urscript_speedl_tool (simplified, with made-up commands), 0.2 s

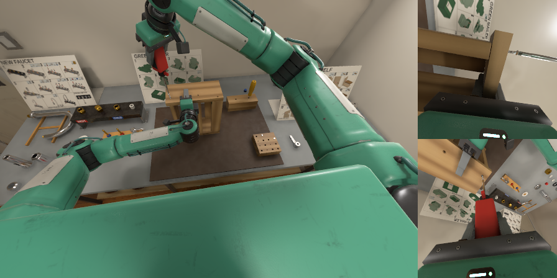R -173 249 469, -42 85 32, -60 0 -80, 42. L -101 430 503, -14 0 99, 0 -100 0, 18. Base. Head -9 58. Camera 707, 0 85 52, 100 0 0

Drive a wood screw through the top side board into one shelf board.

right: speedl(in_tool([0.011, 0.000, 0.016, 0.00, 0.00, 0.00]), a=5)
right: rq_move(181)
left: speedl(in_tool([0.000, 0.000, 0.000, 0.00, 0.00, 0.00]), a=5)
left: rq_move(255)
set_base([0.000, 0.000, 0.00])
set_head([0.00, 0.00])
